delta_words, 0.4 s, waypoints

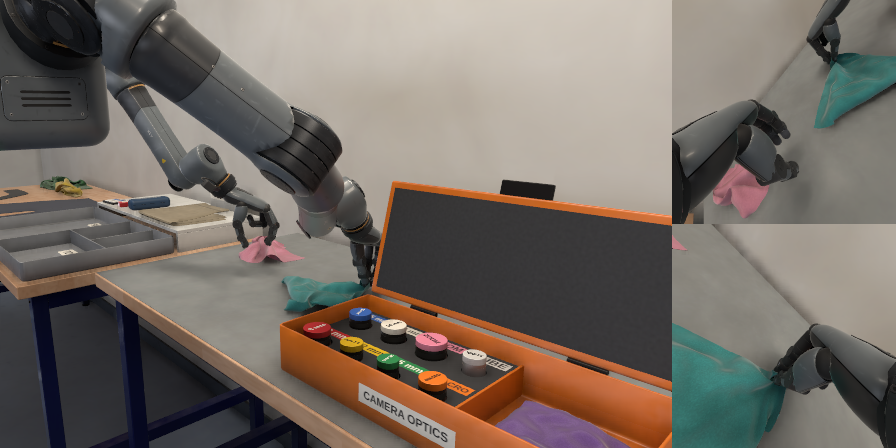R 67 361 1107, 2 100 2, 60 -3 80, 0, tips 16 39 124, 24 50 125, 6 47 125, -14 42 56. L -190 309 1243, 6 100 1, -96 6 -29, 37, tips 17 -20 123, 26 -73 124, 6 -74 125, -13 -40 67. Camera 397, 0 21 98, 100 0 0

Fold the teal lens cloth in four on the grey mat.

R right 14 near 8 cw 2t503518493i499489496m500493496r500500500 L close 1t500500500i500499500m500501500r500500500
